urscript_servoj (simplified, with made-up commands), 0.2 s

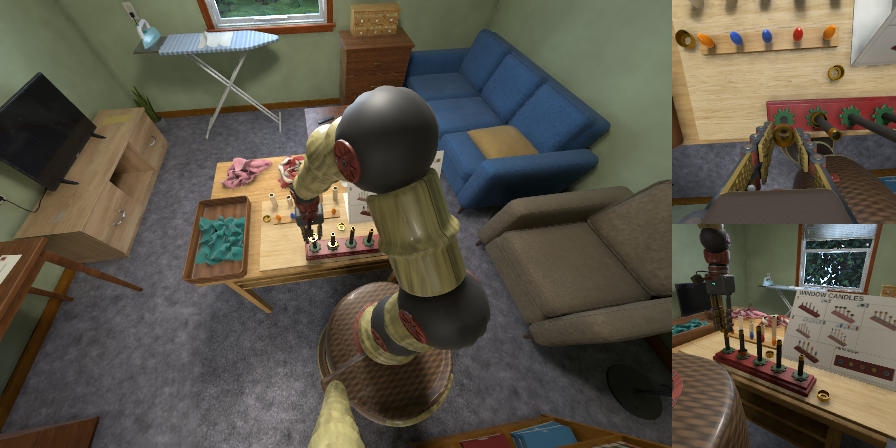R joints -7 -1 37 112 1 32 26, 445 53 154, 0 0 -100, -34 -94 0, 34. Torso joints 249. Camera 36 162 925, 46 -24 -85, -45 -89 0
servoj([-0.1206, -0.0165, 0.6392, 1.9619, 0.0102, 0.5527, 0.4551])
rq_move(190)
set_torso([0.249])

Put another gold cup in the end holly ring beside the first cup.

servoj([-0.1220, -0.0036, 0.6509, 1.9582, 0.0075, 0.5307, 0.4672])
rq_move(208)
